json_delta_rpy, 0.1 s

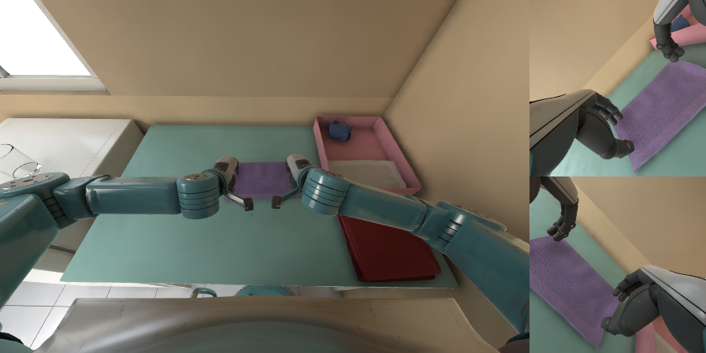R 450 -82 892, 22 1 -98, 97 8 22, 43, tips 15 18 124, 21 76 125, 4 76 125. L 444 96 888, 21 0 -98, -98 5 -21, 42, tips 15 -18 125, 21 -75 125, 4 -75 125. Base. Head 0 55. Camera 147 0 1333, 57 0 -82, 0 -100 0

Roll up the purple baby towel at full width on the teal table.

{"right": {"position": {"x": 9.9, "y": 0.3, "z": 5.1}, "rotation": {"roll": -0.2, "pitch": 2.5, "yaw": 0.0}, "grip": 0.78, "thumb": {"thumb_x": 0.0, "thumb_y": -5.5, "thumb_z": 0.1}, "index": {"index_x": 0.0, "index_y": 5.6, "index_z": 0.1}, "middle": {"middle_x": 0.0, "middle_y": 5.7, "middle_z": 0.0}}, "left": {"position": {"x": 10.0, "y": 0.0, "z": 5.6}, "rotation": {"roll": 0.0, "pitch": 2.5, "yaw": 0.0}, "grip": 0.75, "thumb": {"thumb_x": 0.0, "thumb_y": 5.5, "thumb_z": 0.1}, "index": {"index_x": 0.0, "index_y": -5.6, "index_z": 0.1}, "middle": {"middle_x": 0.0, "middle_y": -5.5, "middle_z": 0.1}}}
